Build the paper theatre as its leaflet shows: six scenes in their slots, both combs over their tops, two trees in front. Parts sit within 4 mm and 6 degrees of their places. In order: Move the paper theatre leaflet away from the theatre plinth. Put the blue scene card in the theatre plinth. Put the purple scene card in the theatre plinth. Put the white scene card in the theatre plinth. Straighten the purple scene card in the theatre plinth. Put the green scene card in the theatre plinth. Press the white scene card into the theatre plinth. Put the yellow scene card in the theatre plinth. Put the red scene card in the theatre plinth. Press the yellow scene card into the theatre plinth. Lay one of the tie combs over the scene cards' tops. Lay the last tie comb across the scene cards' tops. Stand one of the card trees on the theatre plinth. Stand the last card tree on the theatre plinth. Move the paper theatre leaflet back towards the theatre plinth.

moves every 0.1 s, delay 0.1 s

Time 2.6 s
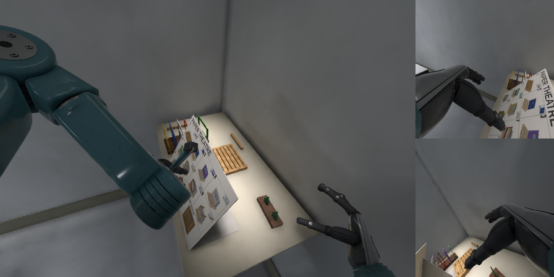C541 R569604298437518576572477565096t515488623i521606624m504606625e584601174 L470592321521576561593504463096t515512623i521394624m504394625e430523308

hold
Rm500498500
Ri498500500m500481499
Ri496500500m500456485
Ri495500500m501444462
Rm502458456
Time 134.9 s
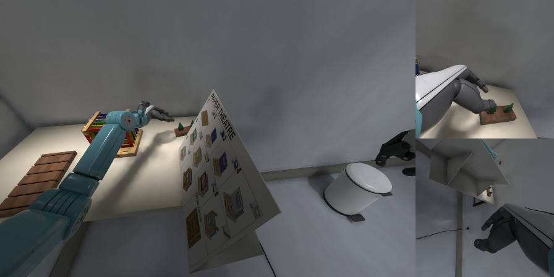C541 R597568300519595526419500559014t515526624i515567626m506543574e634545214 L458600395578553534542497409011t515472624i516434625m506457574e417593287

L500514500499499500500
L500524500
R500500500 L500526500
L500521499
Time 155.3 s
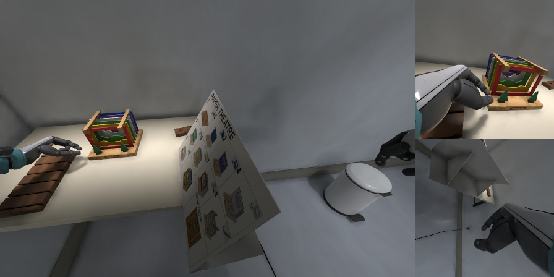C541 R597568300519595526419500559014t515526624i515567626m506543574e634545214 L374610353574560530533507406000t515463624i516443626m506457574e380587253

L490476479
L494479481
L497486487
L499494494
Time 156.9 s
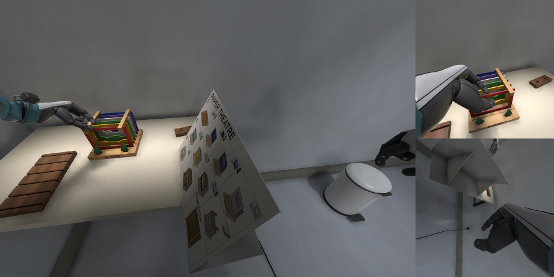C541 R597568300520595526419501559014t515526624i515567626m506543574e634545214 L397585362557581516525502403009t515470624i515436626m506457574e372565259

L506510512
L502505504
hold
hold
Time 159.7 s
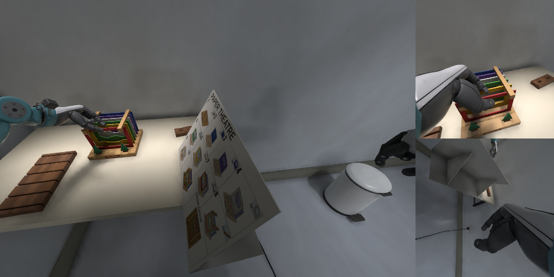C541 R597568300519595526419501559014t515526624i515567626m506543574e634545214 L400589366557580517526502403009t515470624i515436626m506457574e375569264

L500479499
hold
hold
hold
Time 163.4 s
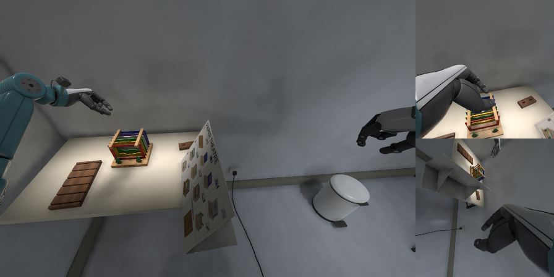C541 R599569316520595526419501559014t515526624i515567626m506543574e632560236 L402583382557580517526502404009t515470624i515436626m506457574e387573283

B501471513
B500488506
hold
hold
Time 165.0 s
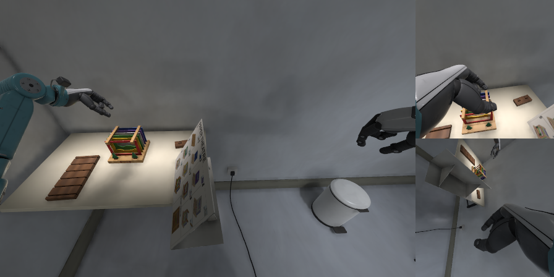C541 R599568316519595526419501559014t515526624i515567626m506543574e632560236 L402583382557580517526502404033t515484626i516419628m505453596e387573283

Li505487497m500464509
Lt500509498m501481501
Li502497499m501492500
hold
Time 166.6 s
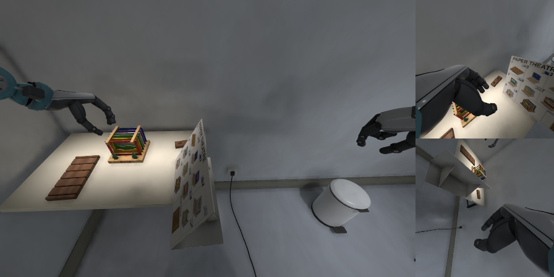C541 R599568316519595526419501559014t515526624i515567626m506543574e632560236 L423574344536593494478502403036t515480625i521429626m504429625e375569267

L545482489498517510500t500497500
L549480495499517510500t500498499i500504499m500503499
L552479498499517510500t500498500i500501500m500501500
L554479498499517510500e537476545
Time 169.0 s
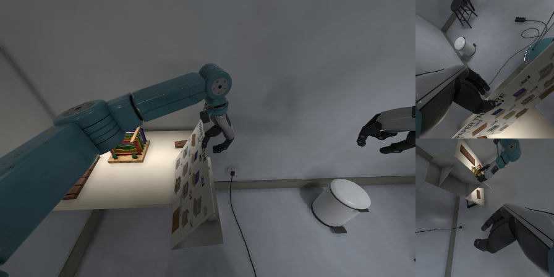C541 R599568316519595526419501559014t515526624i515567626m506543574e632560236 L502596342450587504413451493026t515474625i521433626m504433625e442552312

hold
hold
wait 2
L497506501
L493512502
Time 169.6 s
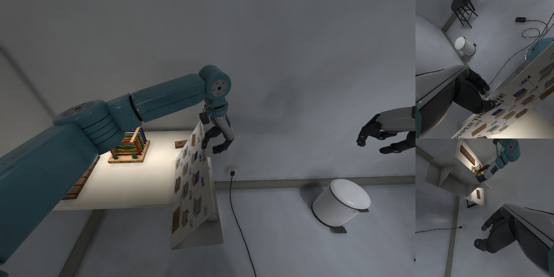C541 R599568316519595526419501559014t515526624i515567626m506543574e632560236 L502596343451587504413451492026t515474625i521433626m504433625e441552312

L491516502
L491516502500499500500
L491515502
L492513502
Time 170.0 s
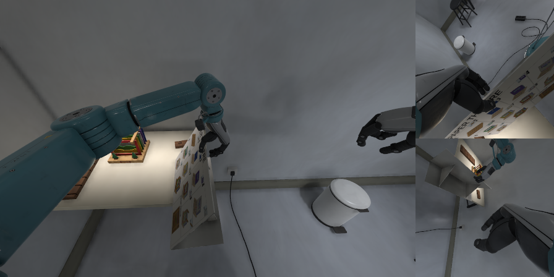C541 R599568316519595526419501559014t515526624i515567626m506543574e632560236 L499602343450587503413451492026t515474625i521433626m504433625e438555312

L495508501
hold
hold
hold
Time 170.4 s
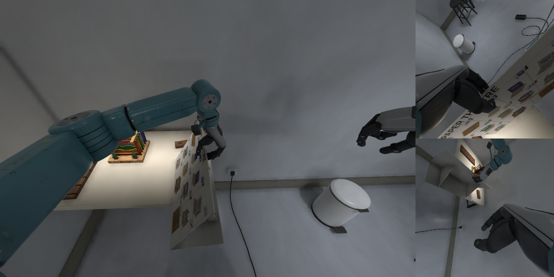C541 R599568316519595526419501559014t515526624i515567626m506543574e632560236 L497605344451587503413451492026t515474625i521433626m504433625e436557311

hold
Lt500494500i500506500m500505500
hold
Li500506500m500505500
Lt500495500i500506500m500505500
Lt500495500i500506500m500505500
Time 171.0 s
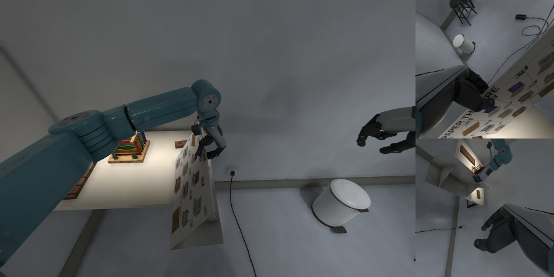C541 R599568316519595526419501559014t515526624i515567626m506543574e632560236 L497605344451587503413451492015t516468625i521438626m504438625e436557311

Lt500495500i500507500m500505500
Lt500495500i500507500m500505500
Lt499495500i500506500m500505500
Lt499495500i500502499m500505500
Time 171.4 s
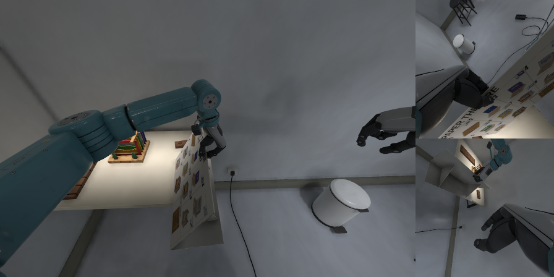C541 R599568316519595526419501559014t515526624i515567626m506543574e632560236 L497605344451587503413451492004t516463625i521445627m504444626e436557311

Lt500495498i499507498m500501499
Lt502486494i499513495m500503497
Lt503477490i498519492m500507496
Lt503475488i498520491m500508496
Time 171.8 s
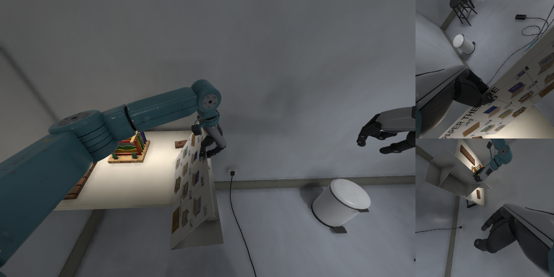C541 R599568316519595526419501559014t515526624i515567626m506543574e632560236 L497605344451587503413451492000t515461625i521447626m504446625e436557311

Lt503475488
hold
hold
Lt503475489i499520491
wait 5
L495497499501500498500
L485493498501500494500
L477489498501500491500
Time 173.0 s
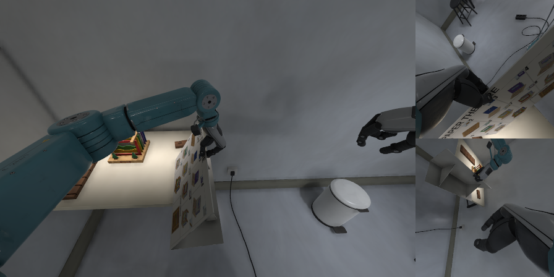C541 R599568316519595526419501559014t515526624i515567626m506543574e632560236 L495604343452588504412453491000t515460624i520448626m504447624e431557311

L473489498501500490500
L473489497501500490500
L473490497501500490500
L472491497500500489500
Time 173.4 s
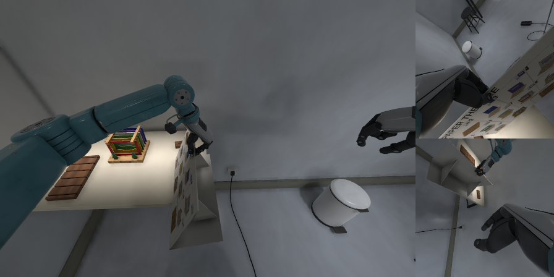C541 R599568316519595526419500559014t515526624i515567626m506543574e632560236 L486600343464593505407465490000t515460624i520448626m504447624e419559308

L471492498500500489500
L475491498501500491500
L483487498501500493500
L490485498500497496500
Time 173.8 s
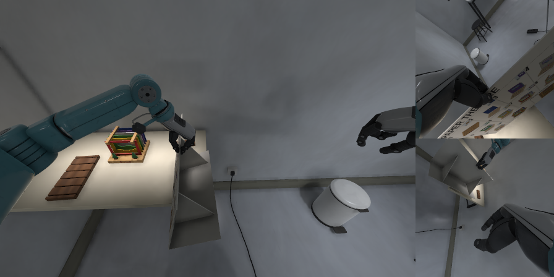C541 R599568316519595526419500559014t515526624i515567626m506543574e632560236 L475597342479598507403480490000t515460624i520448626m504447624e404560301

L495487498500493499500
L496491498500488500500
L497495498499484500500e493494497
L497497498499482500500
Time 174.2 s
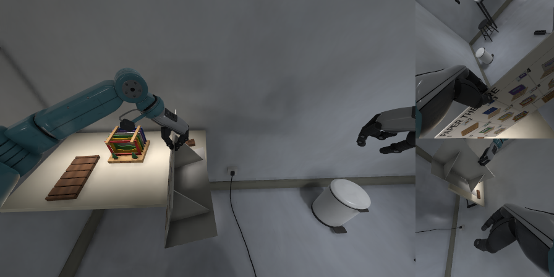C541 R599568316519595526419501559014t515526624i515567626m506543574e632560236 L472592341482598505403483481000t515460624i520449626m504447625e399559299

L496499497500481500500
L496499497500481500500
L495500497500481500500
L494499497500481500500
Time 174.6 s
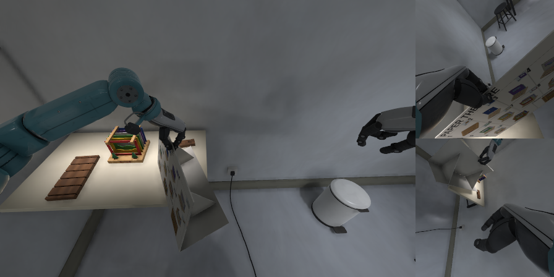C541 R599568316519595526419501559014t515526624i515567626m506543574e632560236 L471592339482598500412484455000t515460624i520448626m504447625e397557297

L493499497500481500500
L491499498500481500500
L490500498500481501500
L490500498500481501500
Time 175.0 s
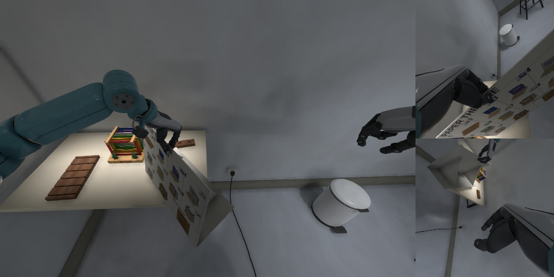C541 R599568316519595526419501559014t515526624i515567626m506543574e632560236 L467592338483598495428484432000t515460624i520448626m504447625e394557295

L489499498500481500500
L488499498500481500500
L487499498500481500500
L484499499500482500500m501506497
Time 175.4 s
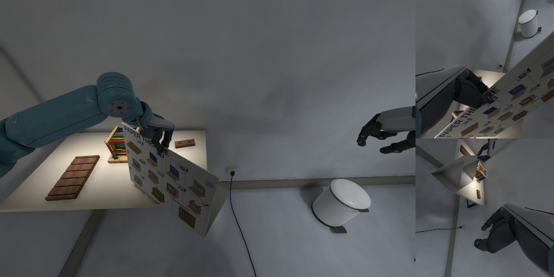C541 R599568316519595526419501559014t515526624i515567626m506543574e632560236 L462592337485598489453484413000t515460624i520448626m504447625e392557294

L479499499500482500500
L473499499500481501500
L468499499499481500500
L466499500500482500500e484494484
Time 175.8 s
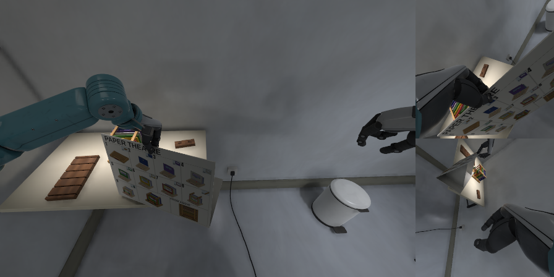C541 R599568316519595526419501559014t515526624i515567626m506543574e632560236 L454592337488598486475483405000t515460624i520449626m504447625e388556291

L467499500500483501500e484493484
L469499499500487501500e484494483
L469499499500493500500e483494480
L469499499500497500500
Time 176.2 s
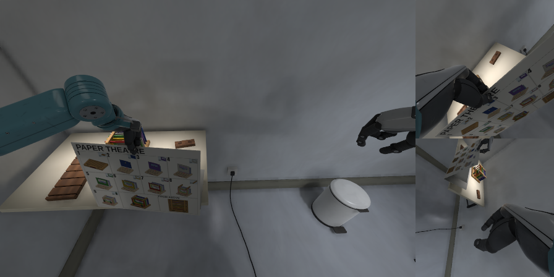C541 R599568316519595526419501559014t515526624i515567626m506543574e632560236 L440592336491598484499483401000t515460624i520448626m504447625e382554284

L471499499500498500500
L479499499
L490499500
hold
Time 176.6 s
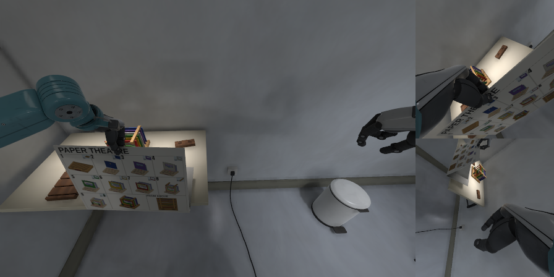C541 R599568316519595526419501559014t515526624i515567626m506543574e632560236 L429592336493598483502483401000t515460624i520448626m504447625e376552275

hold
hold
hold
L494500510500498500500
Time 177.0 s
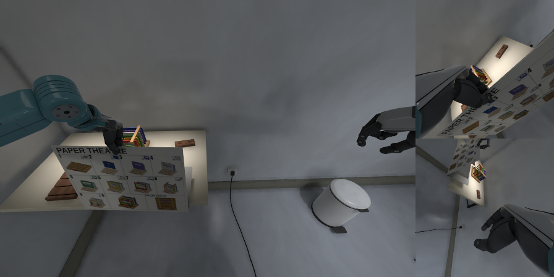C541 R599568316519595526419501559014t515526624i515567626m506543574e632560236 L428592336492598483502483401000t515460624i520448626m504447625e375552275

L487501521499496499500
L484502527499496499500
L483502527500496499500
L486505521501497499500
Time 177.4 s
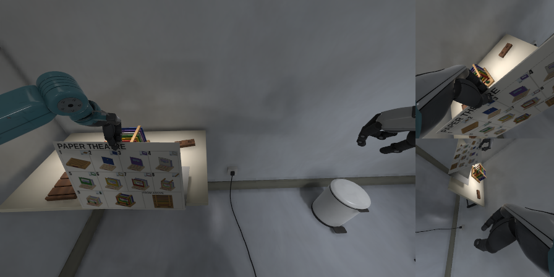C541 R599568316519595526419501559014t515526624i515567626m506543574e632560236 L424592343494598482506482402000t514460624i520449626m504446625e376552277

L490509516500498499500
L495511512499499500500t505475488
L498510512497500500500
L499508516494500500500
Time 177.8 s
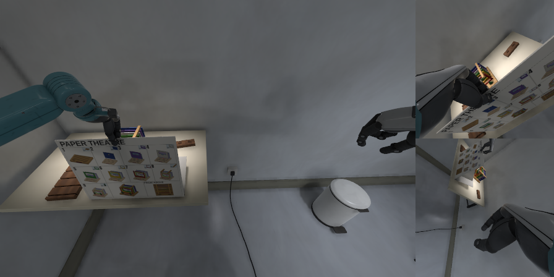C541 R599568316519595526419501559014t515526624i515567626m506543574e632560236 L419596351496598481509482402000t515460624i520449626m504446625e378554279

L499507520492500500500
L500507521492500500500
L500506519493500500500
L500505517494500500500
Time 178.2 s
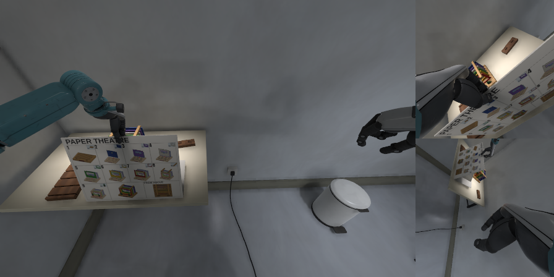C541 R599568316520595526419501559014t515526624i515567626m506543574e632559236 L419600358496596471509471405000t515460624i520448626m504447625e385556287

L499506516494500500500
L499506515494500500500
L500506514495500500500
L500506513495500500500
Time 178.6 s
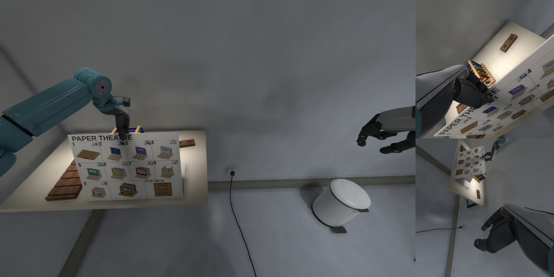C541 R599568316520595526419501559014t515526624i515567626m506543574e632560236 L418602365497592462509462408000t515460624i520448626m504447625e393557295

L500505512495500500500
L500503507
hold
hold
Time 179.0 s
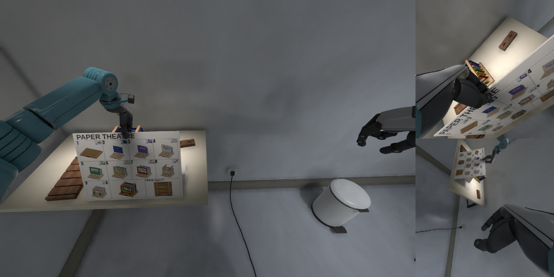C541 R599568316519595526419501559014t515526624i515567626m506543574e632559236 L419604369497590456509456411000t515460624i520448626m504447625e400556300

hold
hold
L500500500t503481492i499515494m500505498
L500500500t501493498i500505498m500502499
L499500501t500501500i500499500m500499500
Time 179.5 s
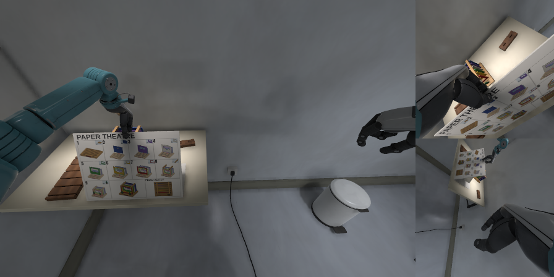C541 R599568316519595526419501559014t515526624i515567626m506543574e632560236 L419604369497590456509457410000t515460624i520448626m504446625e400556300

Lt500501500i500499500m500499500
L500500500t500502500i500498500m500498500
Lt500502500i500498500m500498500
Lt500505500i499493500m500494500
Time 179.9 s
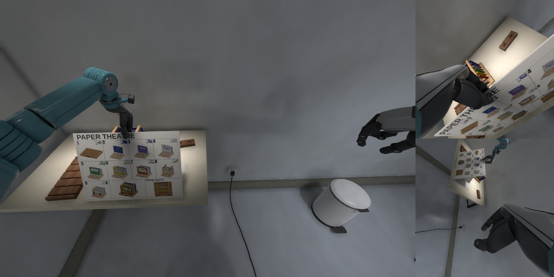C541 R599568316519595526419501559014t515526624i515567626m506543574e632560236 L418604369497590456509456410002t515462624i521445626m504444625e401556300

Lt500511500i499486499m500487500
Lt500515500i500481498m500486499
Lt500518500i501478497m500482499
Lt501517500i501484499m500483500
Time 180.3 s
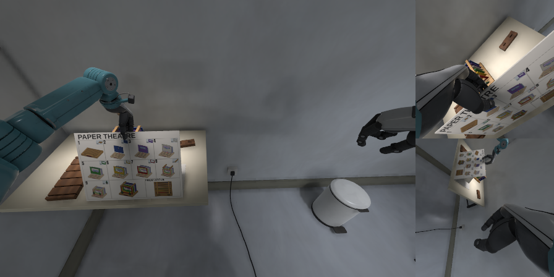C541 R599568316519595526419501559014t515526624i515567626m506543574e632560236 L418604369497590456509456410029t515474624i520429625m504431625e400556300

Li501492501m500490501
hold
Lt500502500
hold
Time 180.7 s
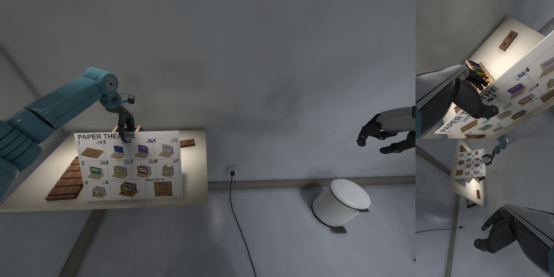C541 R599568316519595526419501559014t515526624i515567626m506543574e632560236 L418604369497590456509456410055t515488624i521418626m504418625e400556300

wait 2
L500500501
hold
L500501501
L500501501
hold
